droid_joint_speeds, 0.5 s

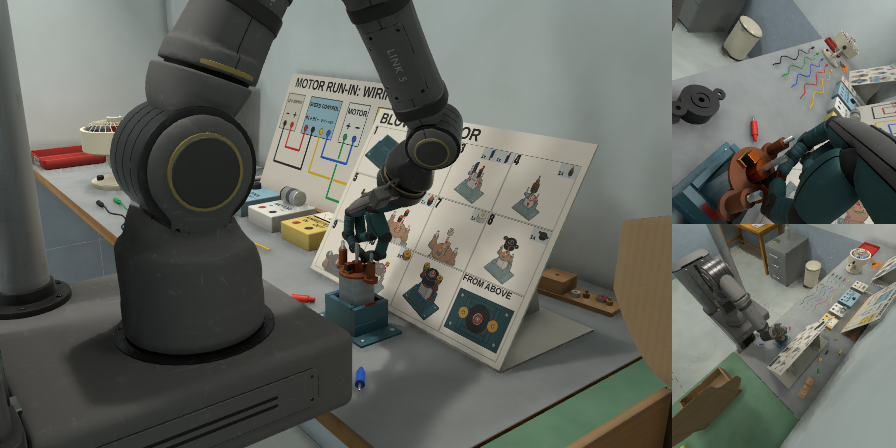R joints 2 21 5 127 55 47 -134, 363 124 96, 1 2 -100, -4 100 2, 0, tips 15 29 90, 16 46 91, 6 38 53. Torso joints 572. Base. Camera -152 -526 411, 55 77 -30, 81 -58 -1

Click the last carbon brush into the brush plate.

[-0.01, -0.02, -0.01, 0.00, -0.01, 0.00, 0.08, 1.00, 0.000, 0.000, 0.000, 0.000, 0.000, 0.000, 0.000, 0.000, 0.000, 0.000, 0.000, 0.000, 0.000]
